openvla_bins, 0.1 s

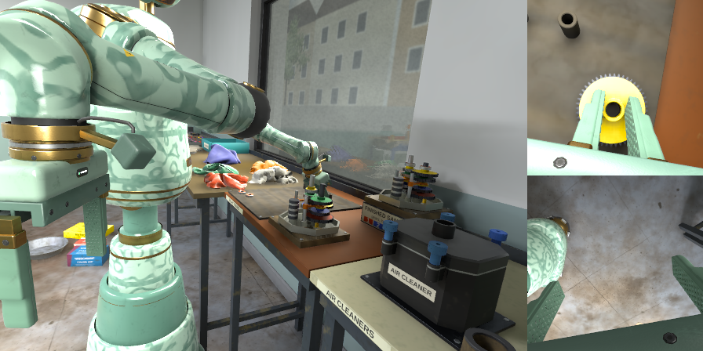R -203 99 298, -6 98 21, 4 22 -98, 110. L 231 91 1103, 40 83 39, 42 22 -88, 22. Base. Camera 338, 6 -98 -21

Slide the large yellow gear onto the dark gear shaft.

128 128 128 128 128 128 255 128 125 127 128 128 128 0 128 128 128
